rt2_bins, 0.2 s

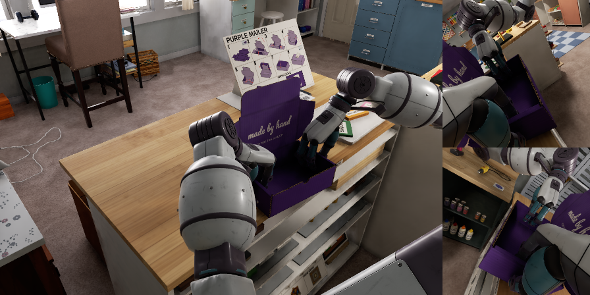R 515 -104 40, 1 2 -100, 24 97 2, 4, tips 22 48 152, 30 72 153, 6 74 153. L 550 113 41, 1 -5 -100, 5 100 -5, 5, tips 20 -38 154, 29 -62 152, 6 -65 153. Base. Camera 105 647 652, 61 -56 -57, -68 -74 0

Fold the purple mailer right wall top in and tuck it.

0 145 125 129 128 128 133 255 128 128 128 128 128 128 128 128 128 141 125 129 127 129 132 255 128 128 128 128 128 128 128 128 128 128 128 128
